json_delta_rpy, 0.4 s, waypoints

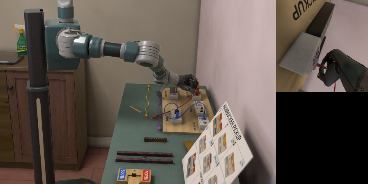R 711 -73 55, 75 -53 -40, 58 81 3, 0, tips 18 36 107, 19 55 108, 7 45 63, -10 44 55, -22 42 50. Base. Camera 1 -1804 713, 20 92 -34, 98 -21 2

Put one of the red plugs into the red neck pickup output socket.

{"arm": {"position": {"x": -1.4, "y": 0.6, "z": -10.6}, "rotation": {"roll": 0.1, "pitch": 0.5, "yaw": 0.0}, "thumb": {"thumb_x": 2.8, "thumb_y": 23.1, "thumb_z": -16.2}, "index": {"index_x": 5.0, "index_y": -20.8, "index_z": -15.9}, "middle": {"middle_x": 0.0, "middle_y": 0.0, "middle_z": 0.1}, "ring": {"ring_x": -0.1, "ring_y": 0.1, "ring_z": -0.1}, "little": {"little_x": -0.3, "little_y": -0.1, "little_z": 0.1}}, "base": {"forward": 0.0, "left": 0.1, "turn_left": 0.0}}
